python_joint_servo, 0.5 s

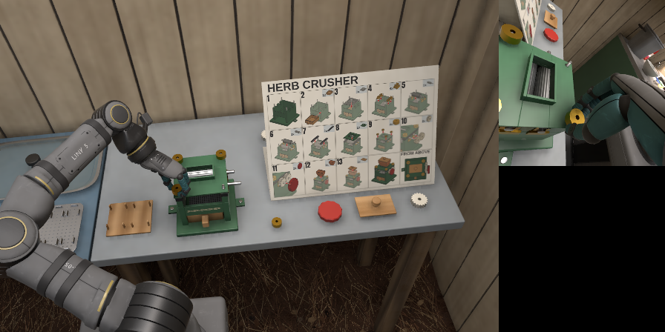R joints 107 -68 88 103 29 87 95, 406 -7 142, 1 -5 -100, -53 -85 3, 17, tips 11 21 104, 17 51 105, 3 50 105. Torso joints 532. Base. Camera -266 -168 956, 66 0 -75, -6 -100 -5
arm.servo_j([1.867, -1.189, 1.545, 1.792, 0.512, 1.527, 1.658])
arm.gripper.move(0.017)
arm.move_thumb(0.011, 0.021, 0.104)
arm.move_index(0.017, 0.051, 0.105)
arm.move_middle(0.003, 0.050, 0.105)
torso.move(0.532)
base.move(0.000, 0.000, 0.000)

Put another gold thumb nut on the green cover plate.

arm.servo_j([1.570, -1.033, 1.474, 2.100, 0.447, 1.031, 1.184])
arm.gripper.move(0.022)
arm.move_thumb(0.011, 0.018, 0.105)
arm.move_index(0.017, 0.053, 0.106)
arm.move_middle(0.003, 0.054, 0.105)
